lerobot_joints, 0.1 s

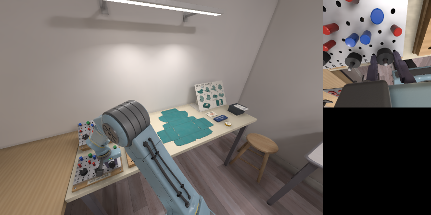R joints -33 32 -1 106 -12 49 19, 476 265 27, 0 0 -100, 0 -100 0, 33. Torso joints 419. Camera 22 147 610, 79 -36 -50, -42 -91 0
{"j1.pos": -33.5, "j2.pos": 31.9, "j3.pos": -1.2, "j4.pos": 105.8, "j5.pos": -12.4, "j6.pos": 49.5, "j7.pos": 18.9, "grip.pos": 45, "t1.pos": 418.8}

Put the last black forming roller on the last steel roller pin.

{"j1.pos": -33.5, "j2.pos": 32.4, "j3.pos": -1.2, "j4.pos": 106.1, "j5.pos": -12.0, "j6.pos": 48.4, "j7.pos": 19.2, "grip.pos": 0, "t1.pos": 418.9}
